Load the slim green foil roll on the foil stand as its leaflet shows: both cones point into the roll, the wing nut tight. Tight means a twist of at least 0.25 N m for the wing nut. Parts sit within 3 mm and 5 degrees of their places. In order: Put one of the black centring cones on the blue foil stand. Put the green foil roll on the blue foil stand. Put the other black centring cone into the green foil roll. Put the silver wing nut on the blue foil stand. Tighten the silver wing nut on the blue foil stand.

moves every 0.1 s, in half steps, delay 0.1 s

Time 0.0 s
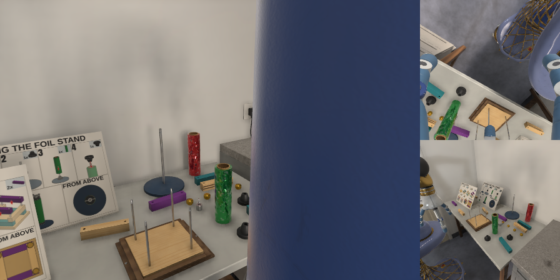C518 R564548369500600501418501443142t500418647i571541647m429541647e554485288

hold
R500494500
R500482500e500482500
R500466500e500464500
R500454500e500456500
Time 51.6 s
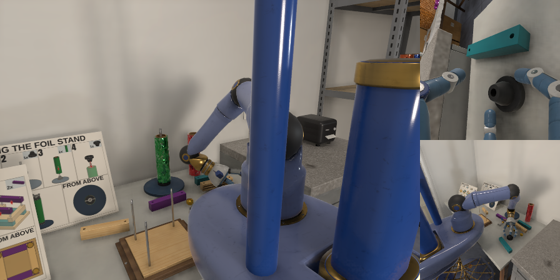C518 R530624478582552475451586515073t500455646i539522646m461523647e529531473

R503508499t500502500i499499500m501499500
Rt500504499i494496499m506496499
R500502500t500502500i498499500m502499500
Rt500505500i496498500m504498500
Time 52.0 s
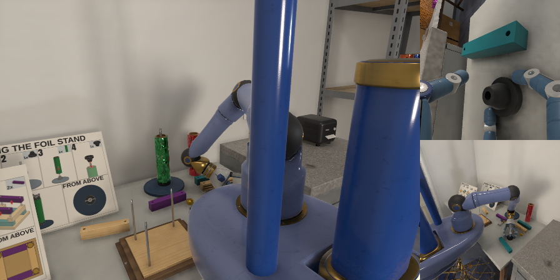C518 R531626478582552475450585515064t500460646i535520646m465520647e530532473

R500500500i501501500m500501500
Rt500501500i500501500m501500500
Rt500502499i495498499m505498499
Rt500505499i490495498m510495498
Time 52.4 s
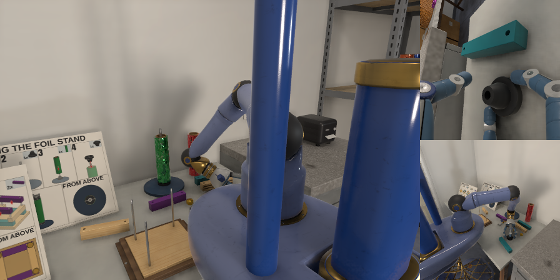C518 R531626478582552475450585515060t500465646i534519646m466519647e530532473

Rt500507498i488493497m512493497
hold
R500496500t500501500i491498498m509497498
R502492501501500503500t500501500i489498498m510498498
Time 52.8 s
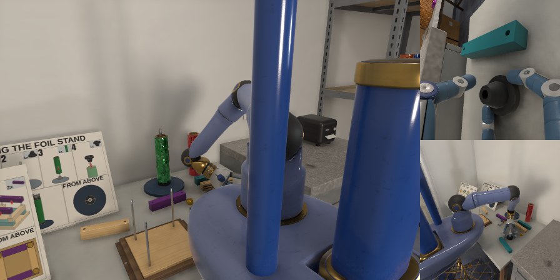C518 R531626478582552475450585515051t500471644i533515646m468515646e530532473

R503488499502498512500m511498497
R503486499504496521500
R503486499508496534500e555438488
R504486500510494545500
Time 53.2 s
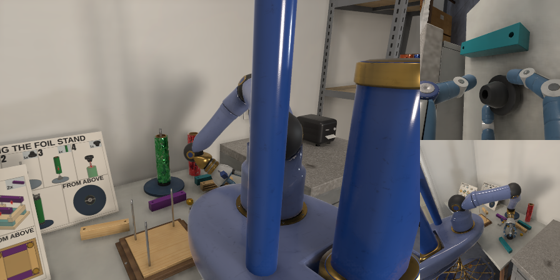C518 R532624478577559477443581516050t500471645i533515646m468514646e534527472

R505488498511492552500i489498497
R507490499511492557500
R505492498511492557500
R504496500509492558500
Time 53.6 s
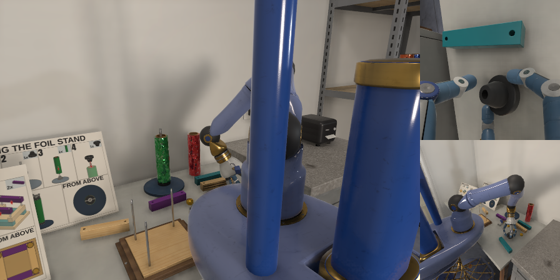C518 R532623478553584487418554518050t500472645i533514646m468514646e553512466

R504500502509494558500
R504504502509494558500
R502506501508494560500
R502508501508492560500
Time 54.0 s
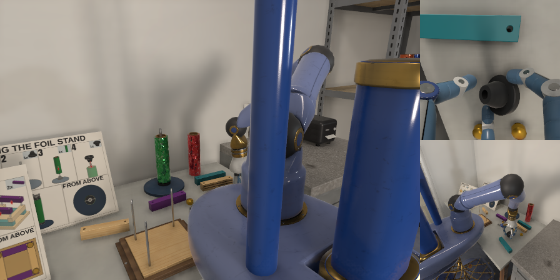C518 R532623479510599497402511514050t500472645i533514646m468514646e576507454

R501510503507492557500
R502508505509494551500
R503506503508498538500
R501504503504500521500
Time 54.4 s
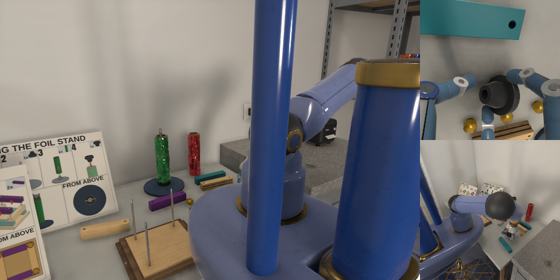C518 R531625479473596502404473509050t500472645i533514646m468514646e598515438

hold
hold
hold
hold
hold
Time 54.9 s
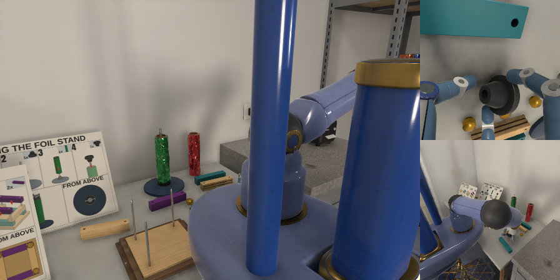C518 R531625480468595503406467508050t500472645i533514646m468514646e603520434

hold
R501502498
Ri489498498m510498498
R504502500t500497501i493500499m507500499
R509500499t500492501i499503500m501503500
R513500499t500488502i503505501m497506501
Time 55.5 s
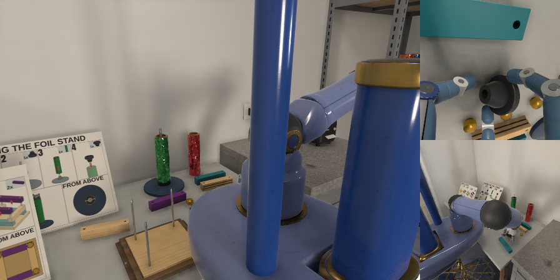C518 R532625479468595503406467508051t500470645i533514646m468514646e603520434

R516498498i503506500m496506500
R520498498i502505500m497505500
R520498498m498502500
R520498499i500501500
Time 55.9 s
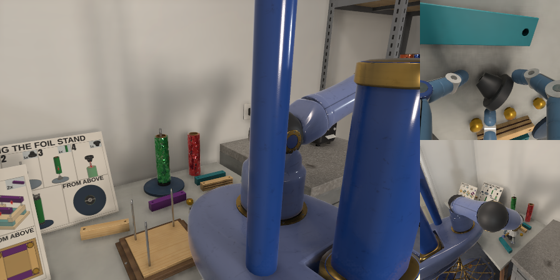C518 R535625479468595503406467508065t500460647i536520647m465521646e605520431

R518498499t500497500i502501500m498501500
R512498498t500495500i504502500m496502500
R506496500t500495500
hold
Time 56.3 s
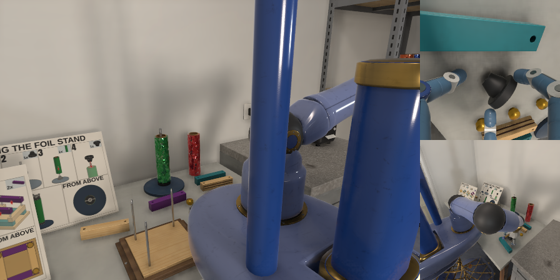C518 R539625479468595503406467508072t500456647i538522646m462522646e606520428

hold
hold
R496498498497502481500
R494496498492506462500
R490496498489510448500
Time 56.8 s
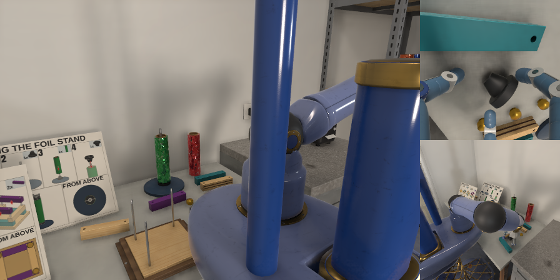C518 R539624479472596503404472509076t500454647i539523646m461523646e604517431

R490494498488512439500
R487492499489512433500
R484494502490510431500
R478498506490506429500
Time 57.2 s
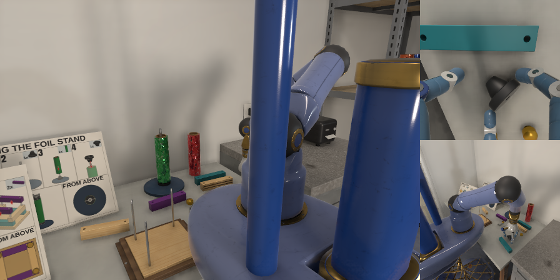C518 R538624478513599495403514518076t500454647i540523646m460523646e581506451

R474500506488504430500
R470502509486502429500
R468504509487500432500e359590554
R470506505488498441500e388596536
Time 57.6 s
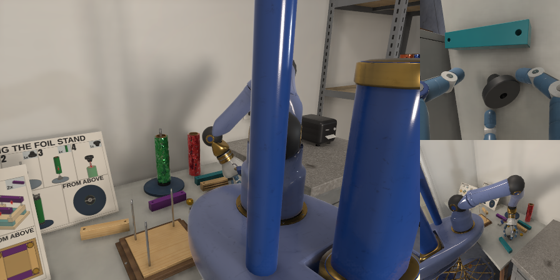C518 R534623479558580485422560518076t500454647i540523646m460523646e550515468

R477506503490498455500e414576519
R488504502494498474500e447548508
hold
R501500498
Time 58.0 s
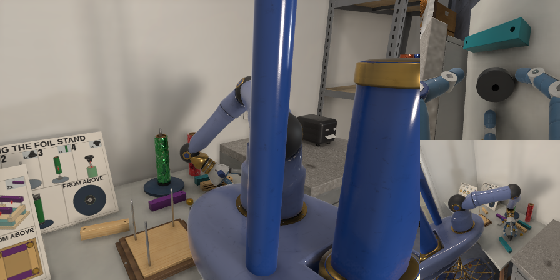C518 R529623480580557480444582513076t500454647i540523646m460523646e532530473

hold
hold
R503504497
R507510494501502498500
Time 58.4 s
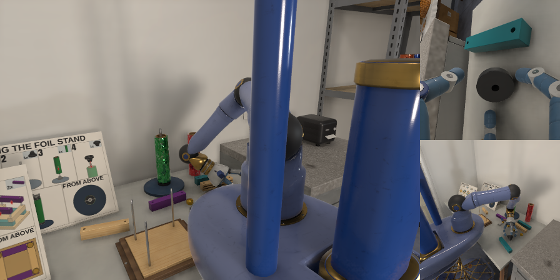C518 R529623479581555481446583512076t500454647i540523646m460523646e532530473

R507512494
R505510493500502500500
hold
R501502498
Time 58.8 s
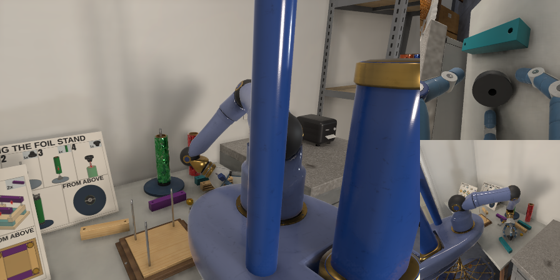C518 R531626478581555480447584513076t500454647i540523646m460523646e532532473

hold
Rt500505500i496498500m504498500
hold
Rt500505500i496498500m505498500
Rt500505500i496498500m504498500
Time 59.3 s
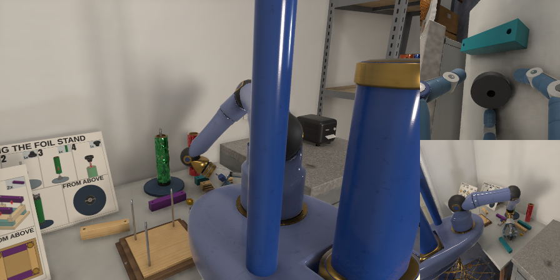C518 R531626478581555480447584513070t500457647i537521646m463521646e532532473

Rt500505500i496498500m504498500
Rt500505500i496498500m504498500
Rt500505500i496498500m504498500
Rt500505500i496498500m504498500
